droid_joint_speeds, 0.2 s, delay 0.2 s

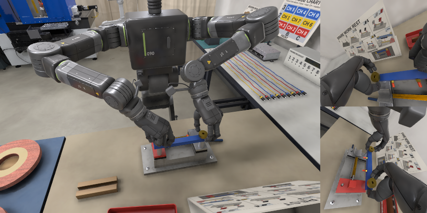R joints 95 38 -101 93 103 -46 -17, 500 -78 161, 0 -1 -100, 40 92 -1, 38, tips 15 20 124, 24 73 125, 7 73 126, -10 40 66, -21 39 60. L joints 107 22 -115 105 64 -79 111, 499 84 162, 1 0 -100, -92 -39 0, 37, tips 15 -21 124, 24 -73 125, 7 -73 125, -10 -40 66, -22 -39 59. Torso joints 380. Base. Camera 895 -127 638, -77 11 -63, 17 98 -3

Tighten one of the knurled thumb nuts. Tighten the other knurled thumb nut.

[-0.13, -0.49, 0.29, -0.92, 0.51, -1.17, -1.86, 0.61, 0.000, 0.000, 0.000, 0.000, 0.000, 0.000, 0.000, 0.000, 0.000, 0.000, 0.000, 0.000, 0.000, 0.000, 0.000, -0.17, -0.40, 0.15, -0.73, 0.60, -0.76, 1.06, 0.61, 0.000, 0.000, 0.000, 0.000, 0.000, 0.000, 0.000, 0.000, 0.000, 0.000, 0.000, 0.000, 0.000, 0.000, 0.000, -0.004, 0.000, 0.000, 0.00]
